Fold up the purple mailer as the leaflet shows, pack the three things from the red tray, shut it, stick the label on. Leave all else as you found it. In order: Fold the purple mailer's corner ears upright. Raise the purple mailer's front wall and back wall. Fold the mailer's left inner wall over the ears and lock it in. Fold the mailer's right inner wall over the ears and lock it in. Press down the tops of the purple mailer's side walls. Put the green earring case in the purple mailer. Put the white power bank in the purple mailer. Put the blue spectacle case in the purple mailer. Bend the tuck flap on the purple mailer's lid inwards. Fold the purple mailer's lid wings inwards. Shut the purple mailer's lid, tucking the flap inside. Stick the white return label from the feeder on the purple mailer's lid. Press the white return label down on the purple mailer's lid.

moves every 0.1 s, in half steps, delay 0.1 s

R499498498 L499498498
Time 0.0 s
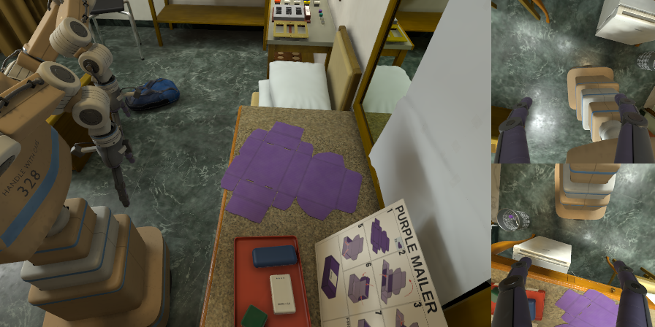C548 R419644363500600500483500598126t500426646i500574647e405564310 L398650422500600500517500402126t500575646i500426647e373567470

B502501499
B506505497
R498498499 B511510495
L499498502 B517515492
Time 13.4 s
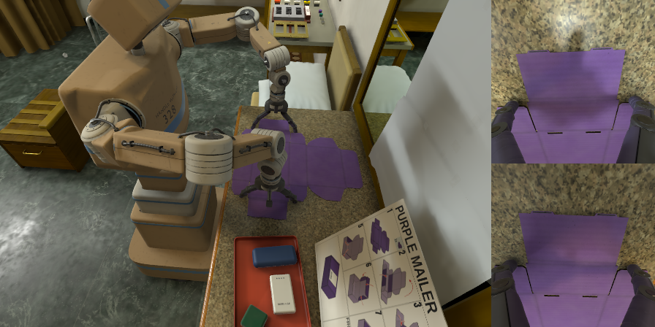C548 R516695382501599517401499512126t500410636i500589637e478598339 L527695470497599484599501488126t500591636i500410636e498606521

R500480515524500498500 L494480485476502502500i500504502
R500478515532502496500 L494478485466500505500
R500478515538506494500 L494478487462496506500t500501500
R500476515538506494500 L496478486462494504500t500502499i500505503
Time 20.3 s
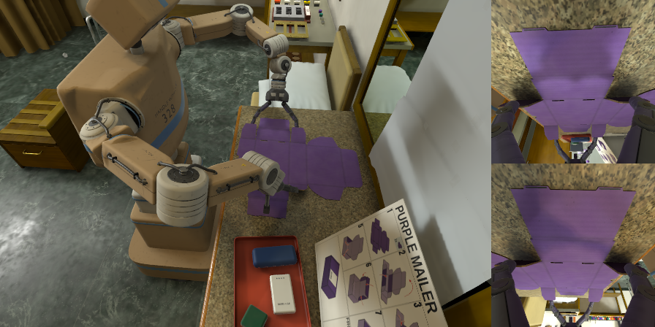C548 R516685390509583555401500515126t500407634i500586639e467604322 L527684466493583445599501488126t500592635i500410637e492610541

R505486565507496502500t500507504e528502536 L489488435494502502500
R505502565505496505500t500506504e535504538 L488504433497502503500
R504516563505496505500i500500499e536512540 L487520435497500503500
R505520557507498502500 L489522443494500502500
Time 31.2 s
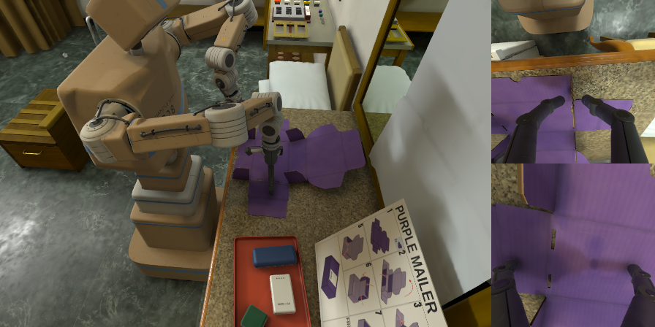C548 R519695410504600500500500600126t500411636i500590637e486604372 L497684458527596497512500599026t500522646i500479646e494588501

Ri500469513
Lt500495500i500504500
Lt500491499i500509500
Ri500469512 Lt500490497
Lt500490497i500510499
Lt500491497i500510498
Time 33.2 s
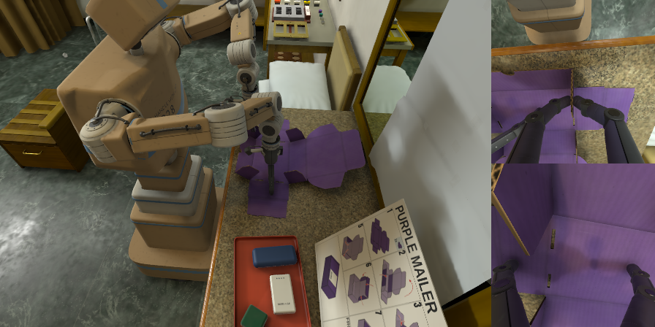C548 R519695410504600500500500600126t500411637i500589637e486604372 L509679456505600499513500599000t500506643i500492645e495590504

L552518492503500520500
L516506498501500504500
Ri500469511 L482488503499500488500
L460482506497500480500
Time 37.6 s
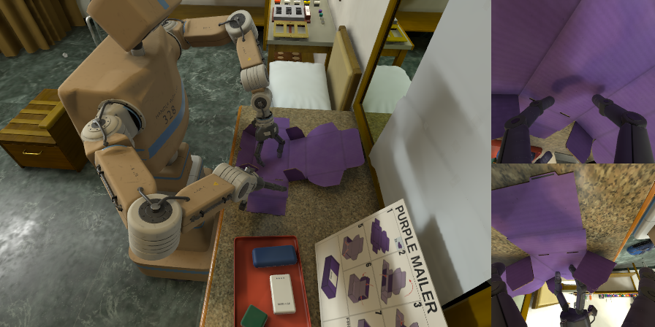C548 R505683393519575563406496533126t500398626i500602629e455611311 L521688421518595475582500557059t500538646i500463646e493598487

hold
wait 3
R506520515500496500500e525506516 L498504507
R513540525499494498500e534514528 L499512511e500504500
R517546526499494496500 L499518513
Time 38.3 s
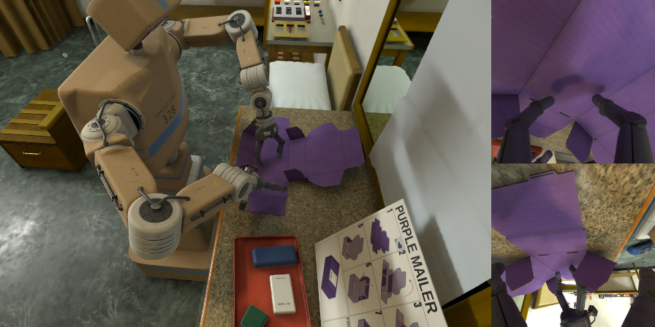C548 R506685394519575564405496532126t500398626i500602629e457611312 L521688422518595475582500557059t500538646i500463646e493598487

R518536520499494496500 L499518511500502500500
R519530516498496494500 L496518509
R522522513498498492500 L497516511
R520514520499502496500 L497516511
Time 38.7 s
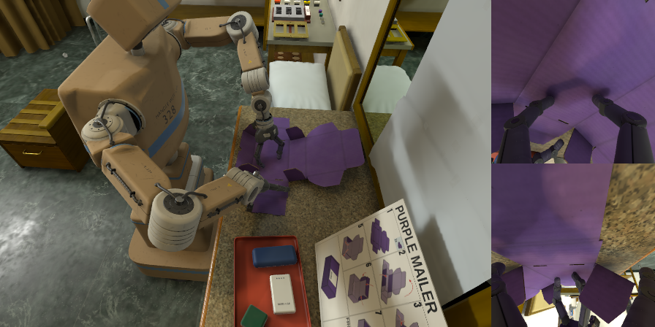C548 R510694399518575564404499528126t500398626i500602629e464616318 L521692423518595474583500556059t500538646i500462646e494599489

R518502528500504500500
R524492527503500510500
R531484516505496517500 Li500501502
R538482511505494517500 Lt500502501
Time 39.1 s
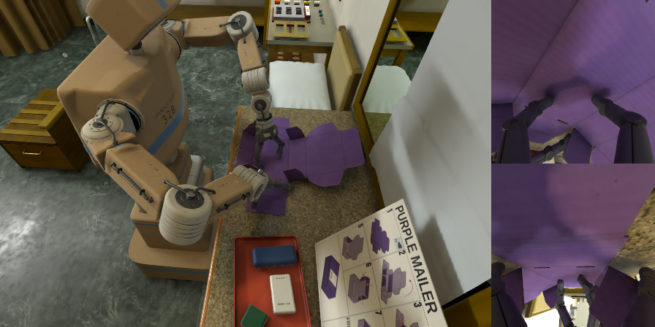C548 R515695403515575565404496527126t500398626i500603628e469617323 L521692423518595473583500556060t500537645i500461646e494599489

R538482511504492515500
R528486513503492510500i500497502
R516490514503492503500 Lt500502501i500501502
R508492514502492501500i500497503
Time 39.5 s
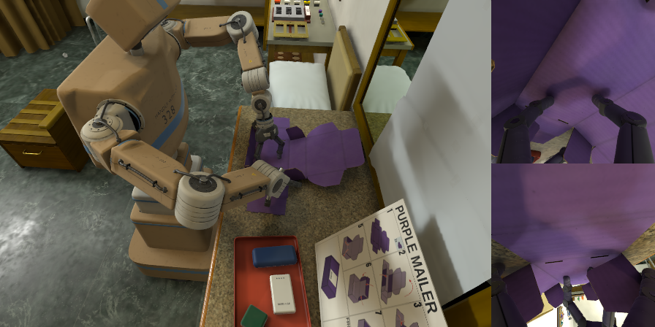C548 R521693405504574567403487520126t500398626i500603628e474616330 L521692424518595473583500556059t500538646i500463646e494599489

R506492515501492502500i500498502
Ri500497502
R505492509
R502492506500500500500i500496503 Li500498502
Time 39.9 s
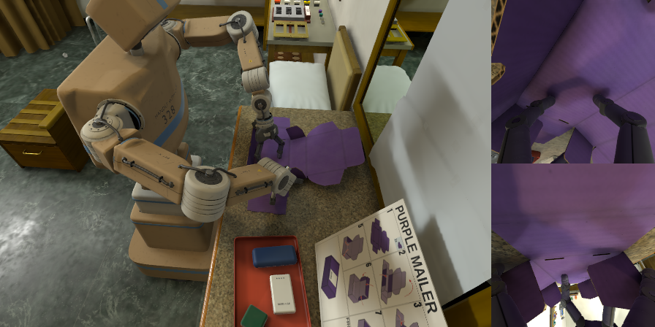C548 R522693406500573568402486515126t500398626i500604627e476616332 L521692424518595473582500557059t500539646i500464646e494599489

Ri500497502 Lt500499500
hold
Rt500507505i500498501 Li500497501
R500490506499502498500t500513510i500500501
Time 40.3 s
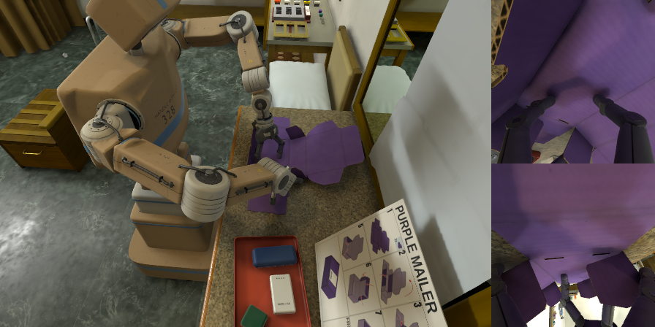C548 R522693406500573568402487514126t500398626i500602629e476616332 L521692424518595473582501557059t500540646i500464647e494599489

R498488507502500493500t500512510i500501500 Li500496501
R492486510504500491500t500512510
R490484511502498491500t500512509 Lt500499501
R490482511502498491500t500502501i500493505
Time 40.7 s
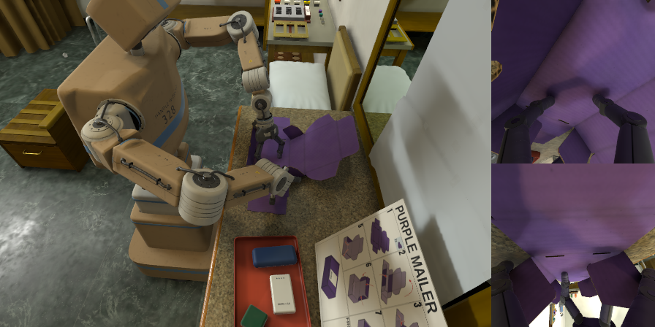C548 R521692406505572569402492515126t500407634i500605627e474616329 L521692424518595474582500557059t500539646i500463646e494599489

R491482513504496491500t500505502i500486510 Li500496502
R490484511504496491500t500509504i500480513 Lt500498500
R492482510503498489500t500512506i500482512
R496484509t500512506i500483510
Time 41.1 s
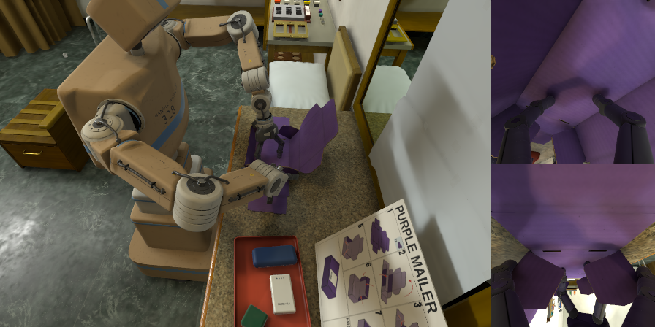C548 R520690406508570571401497514126t500412636i500597633e472616326 L521692424518595474582500557059t500539646i500463646e494599489

R498488507t500510505 Li500495503
Ri500486508
Rt500509504i500486507
Rt500509504 Lt500497500i500494502
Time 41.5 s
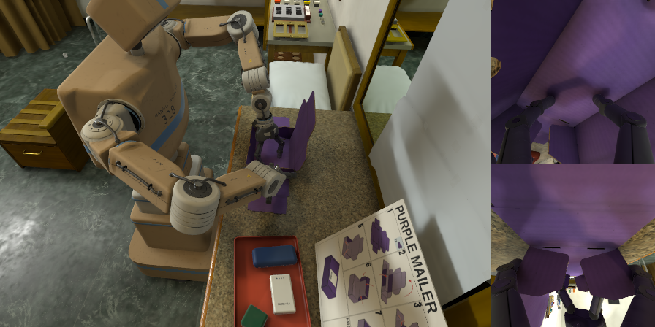C548 R519689406509569571401499514126t500417639i500592636e471616325 L521692424517595474582501557059t500539646i500464647e494599490

Rt500512507i500483508
hold
R498496509 Li500493502
Rt500511504i500483507
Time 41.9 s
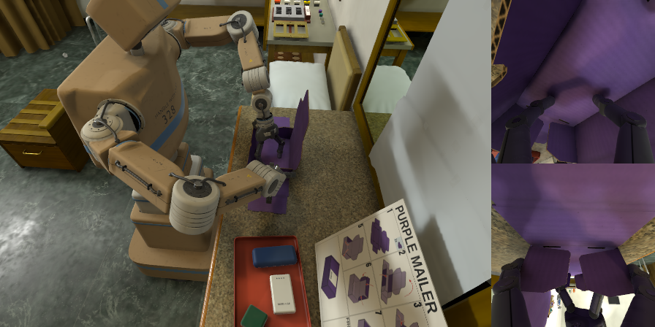C548 R520688406509569571401499514126t500421643i500587637e471616325 L521692424517595474582501557059t500539646i500463647e494599490

Rt500511504
hold
Ri500485507
Rt500509503 Lt500497499i500492501
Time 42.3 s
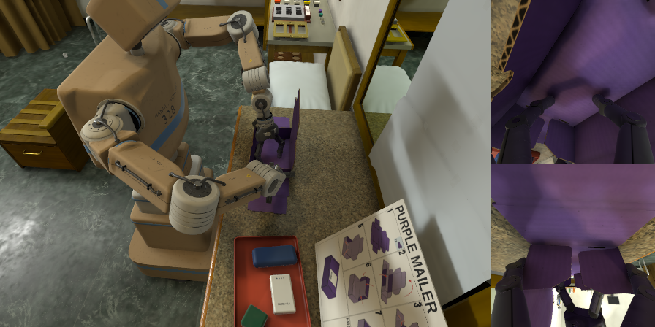C548 R520688406509569571401499513126t500424644i500584639e471616325 L521692424517595474582501557059t500539646i500463647e494599490

hold
Rt500510504i500485507
Rt500510504 Lt500497500
hold
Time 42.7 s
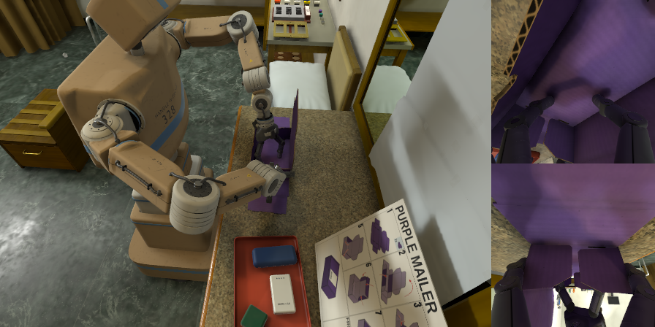C548 R520688407509569571401499513126t500425644i500582640e471616325 L521692424517595474582501557060t500538645i500462646e494599490

L492514502i500493502
R495500505t500508503i500490504 L495494503
R494500502t500507503i500493504 L497470505502502499500
L501442510502508499500t500500501
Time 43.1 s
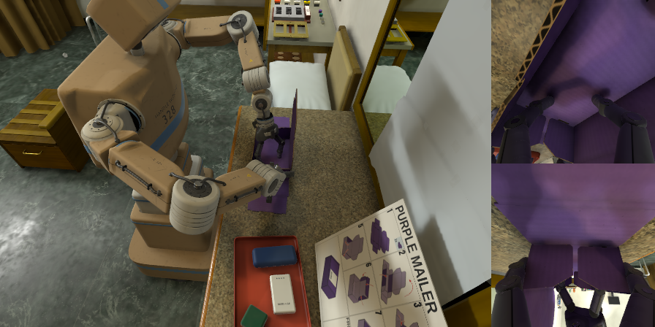C548 R520688407509569571401500514126t500426645i500580641e471616325 L521691424517595474583501556060t500537646i500460647e494599490

Ri500494504 L499420519504518501500t500502500i500504499
L498410538505530503500i500506499
Rt500504502i500496502 L497406559507540502500t500502500
Rt500502501i500498501 L498434579509544504500
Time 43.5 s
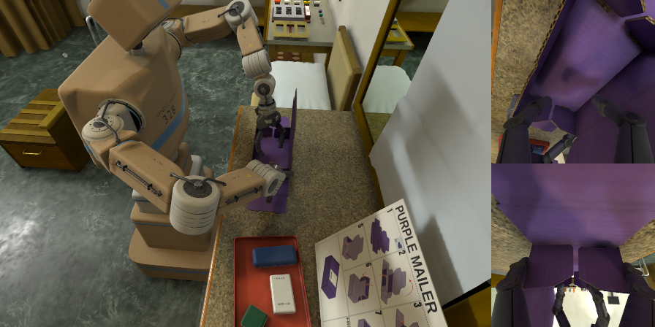C548 R520688407509569572401500513126t500426646i500582641e471615325 L521675430512596474590500543061t500538646i500460647e492585498

Rt500501501i500499501 L499466596514542505500e489462551
Rt500501500i500499501 L502490617516540504500e490470555
Rt500501500 L505496633517540502500
Rt500501500i500497501 L508498639518540504500
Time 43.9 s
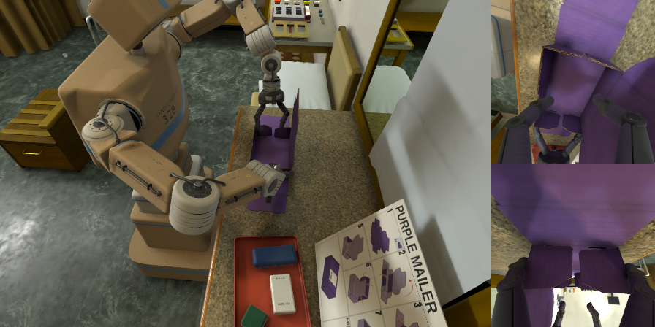C548 R519688407510569571401500514126t500423645i500586640e471616325 L522668448504598480599499517061t500538646i500462647e490579507

Rt500502501i500496502 L509498634519538503500e494496553
Rt500506503i500492504 L516506614515524502500e504516545
Rt500509504i500489505 L524516597513508501500e510528539
L539530583510498499500e518540520
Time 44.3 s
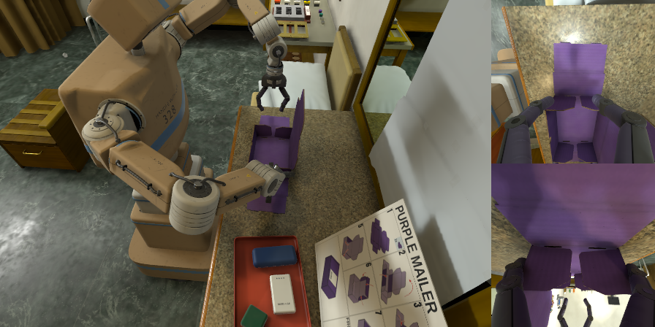C548 R519688407510570571401500514126t500422644i500587639e471616325 L525669478499600491600500492061t500538646i500462647e489579523

R498498501 L553542575510496499500e526556505
L567558565510496497500e534572487
L569562550510496497500e532572466
L548544531508496498500e522548465
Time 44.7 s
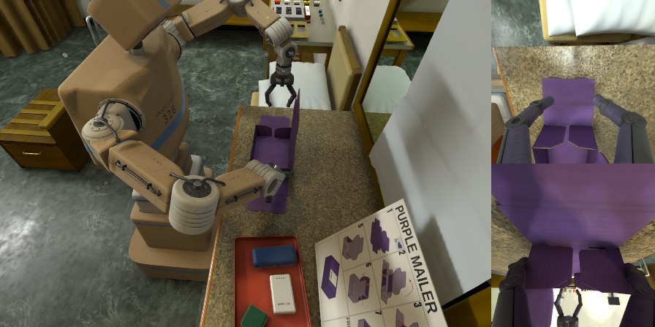C548 R520688406510570571401500514126t500425645i500585640e471616325 L537679493499600498600501494061t500538646i500462647e495592522

L520514511
hold
hold
hold
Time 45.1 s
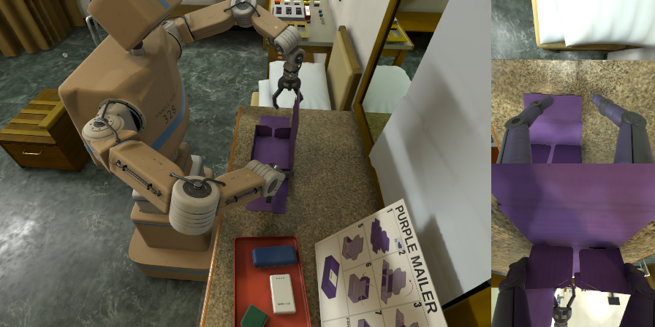C548 R519688406510570571401500514126t500425645i500584640e471615325 L542683495500600500600500495060t500538646i500462647e495594520

hold
L496500499
L495500497
hold
hold
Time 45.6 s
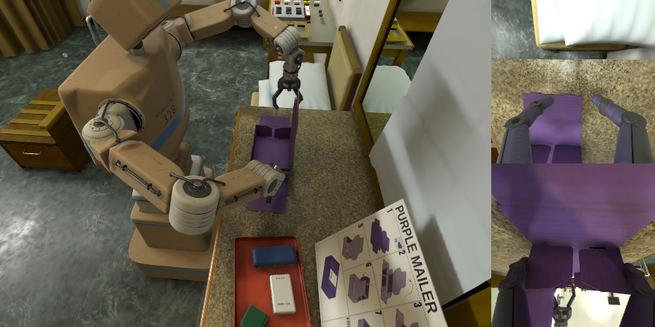C548 R519688406510570571401500514126t500425645i500584640e471615325 L541684495500600500600500495060t500538646i500462647e496594520

hold
L495524503e507528502
L491550506e510542506
L493548506e509538504
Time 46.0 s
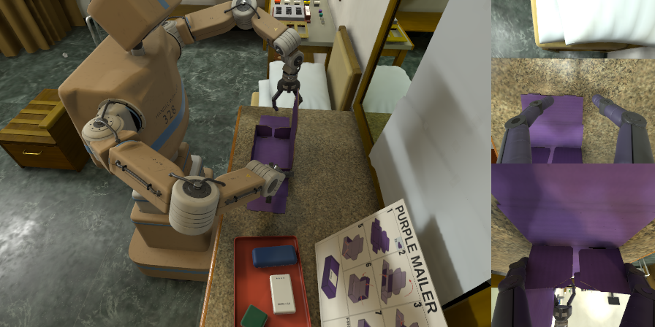C548 R519688406510570571401500514126t500425645i500584640e471616325 L541689495500600500600500495060t500538646i500462647e496598521

L496526499
L496512493
L495504489
L496504486
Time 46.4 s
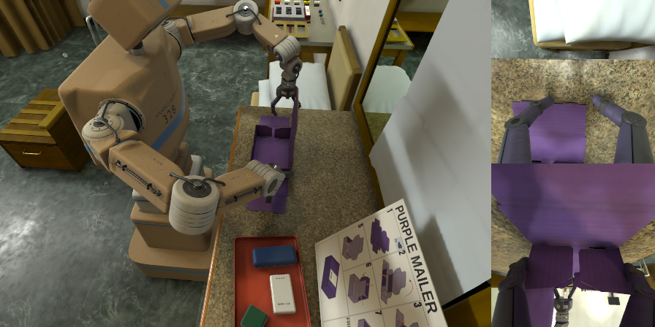C548 R519688406510570571401500514126t500425645i500584640e471616325 L540693494500600500600500495060t500538646i500462646e497601520

L497502488498500499500
L495496491488500501500
L496488493476500502500
L497478497469500502500
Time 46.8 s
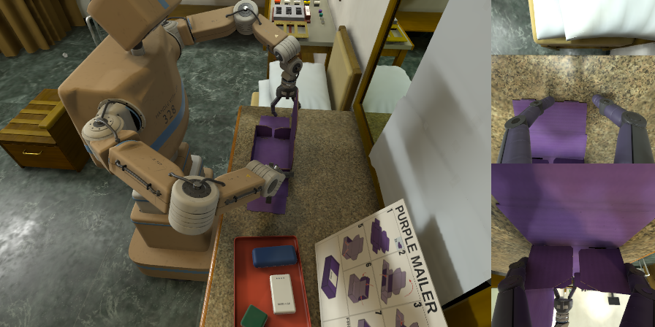C548 R519688406510570571401500514126t500425645i500584640e470616324 L540692493498600494600501495059t500538646i500463647e497601524

L498474499469498502500
L497480497480498501500
hold
hold
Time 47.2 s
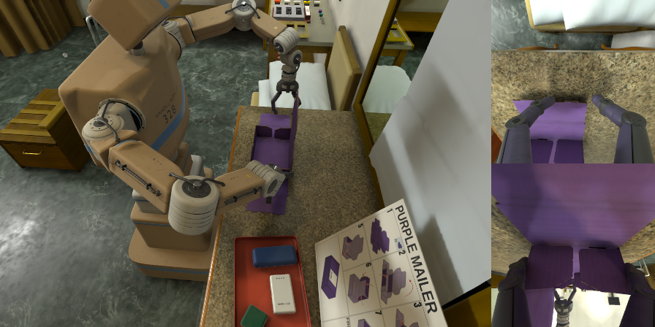C548 R519688406510570571401500514126t500425645i500584640e470615324 L540689494497598480600502495059t500538646i500463647e495601531

L498496492498500501500i500498500
hold
hold
L496484493486498502500i500498500
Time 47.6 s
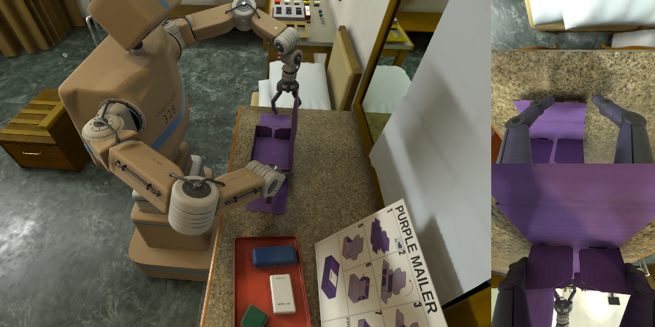C548 R519688406510570571401500514126t500425645i500584640e470615324 L540689493497598480600502494059t500539646i500463646e495601531

L495470491472498503500
L497460488468498504500
L496460485468498504500
L494456479470498504500
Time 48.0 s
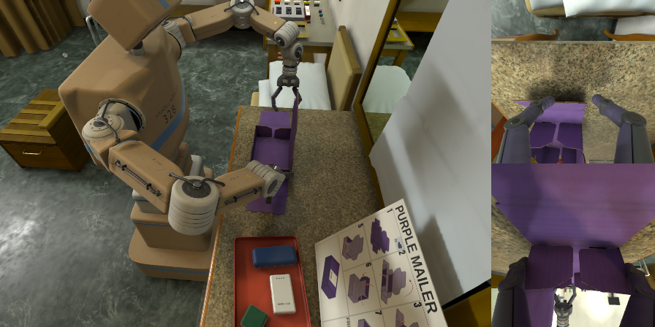C548 R519688406510570571401500514126t500425645i500584640e470615324 L540683492495593464600504494060t500539646i500462646e493601536

L493456475476498504500i500498501
L493456467481494505500
L492460461484488509500
L488464456489484511500
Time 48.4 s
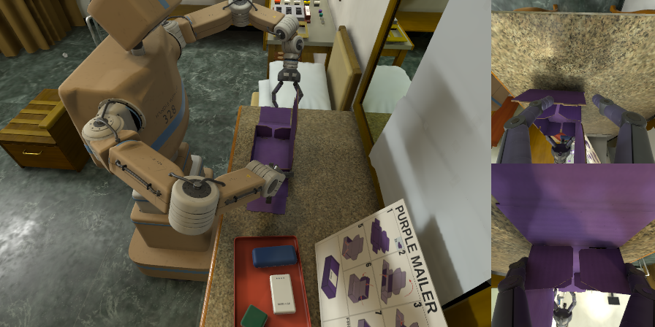C548 R519688406510570571401500514126t500425645i500584640e470616324 L539674485493585449600507498061t500539646i500461647e491601540

L485470452493478514500
L485478452499470519500
L485488459502464522500i500500501
L484494465504460524500i500501500
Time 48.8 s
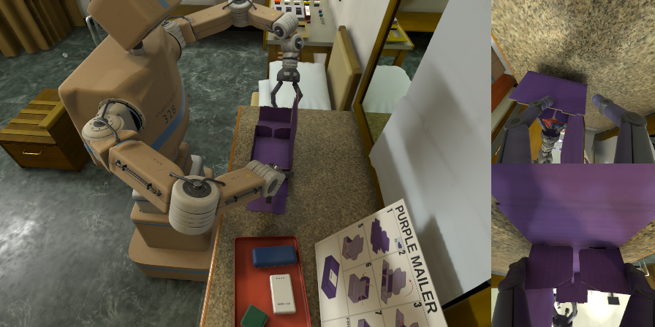C548 R519688406509570571401500513126t500425645i500584640e471616325 L537670476492584446596520518061t500539646i500461647e492602539

L483496469507458525500
L482498470509458525500
L480500470509456525500
L478502473511456524500i500499500
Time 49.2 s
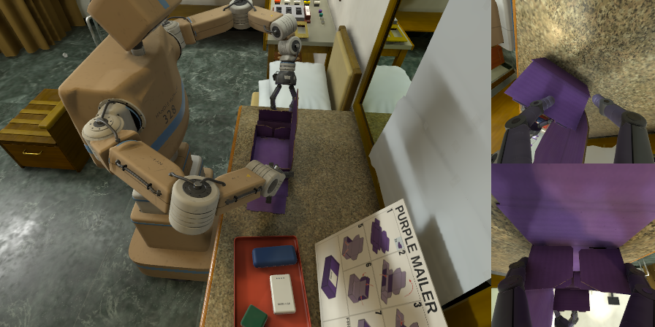C548 R519688406509570571401500514126t500425645i500584640e471616325 L534670469494585448581534547059t500539646i500463647e493604538

L478504473511456524500
L476508473511456524500
L476510473513456524500
L476510471514456521500i500498500
